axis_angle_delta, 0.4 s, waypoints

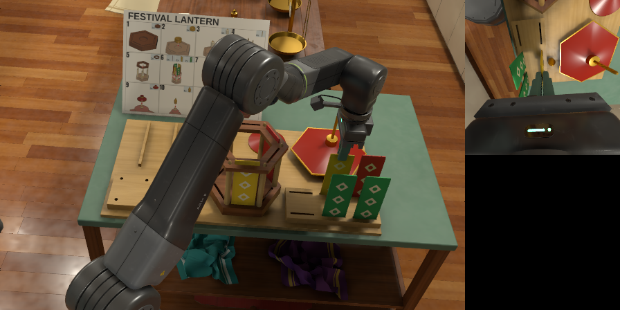R 673 -180 181, 0 0 -100, 88 48 0, 3. Base. Camera -237 -355 1039, 63 32 -71, 51 -86 6

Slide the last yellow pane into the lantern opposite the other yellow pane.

position: 0.0 0.1 6.4; rotation: 0.09 0.58 -0.81 0.6; gripper: 0.0
base: 0.0 0.0 0.0
